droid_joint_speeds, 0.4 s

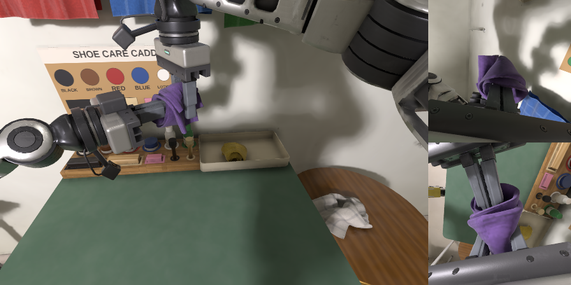R joints 110 6 -90 61 -74 101 -61, 502 -8 1081, 0 0 -100, 89 46 0, 29. L joints 79 54 -84 116 126 0 134, 488 20 1094, 46 -89 0, 88 46 6, 2. Torso joints 377. Base. Head -8 36. Camera 127 -12 1266, 80 -11 -59, -14 -99 0

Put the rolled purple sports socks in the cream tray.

[0.00, 0.01, 0.00, 0.01, 0.00, 0.00, 0.01, 0.82, 0.00, 0.00, 0.00, 0.00, 0.00, 0.00, 0.00, 0.98, 0.000, 0.000, 0.000, 0.000, 0.00, 0.00]
